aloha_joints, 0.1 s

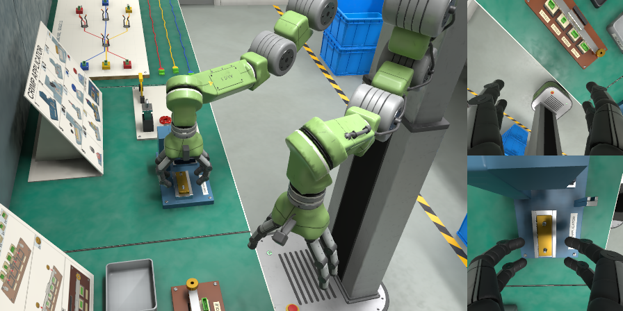R joints -31 17 30 49 139 118 -6, 515 65 862, 1 -1 -100, -100 5 -1, 61, tips 19 -38 141, 18 38 141, -18 39 141, -18 -39 141. L joints 41 -20 84 50 119 149 -152, 386 462 997, -1 0 -100, 65 -76 0, 126, tips 18 74 147, 18 -74 147, -18 -74 147, -18 74 147. Torso joints 778. Base. Camera 682 970 1681, -24 -74 -62, -96 26 7
[0.712, -0.356, 1.461, 0.869, 2.071, 2.606, -2.645, 1.00, 0.018, 0.074, 0.147, 0.018, -0.074, 0.147, -0.018, -0.074, 0.147, -0.018, 0.074, 0.147, -0.547, 0.300, 0.529, 0.851, 2.434, 2.066, -0.097, 0.48, 0.019, -0.038, 0.141, 0.018, 0.038, 0.141, -0.018, 0.039, 0.141, -0.018, -0.039, 0.141, 0.778, 0.000, 0.000, 0.000]

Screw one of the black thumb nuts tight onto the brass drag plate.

[0.712, -0.356, 1.461, 0.869, 2.071, 2.606, -2.645, 1.00, 0.018, 0.074, 0.147, 0.018, -0.074, 0.147, -0.018, -0.074, 0.147, -0.018, 0.074, 0.147, -0.547, 0.301, 0.528, 0.850, 2.434, 2.065, -0.097, 0.98, 0.018, -0.073, 0.147, 0.018, 0.070, 0.148, -0.018, 0.070, 0.148, -0.018, -0.070, 0.148, 0.778, 0.000, 0.000, 0.000]
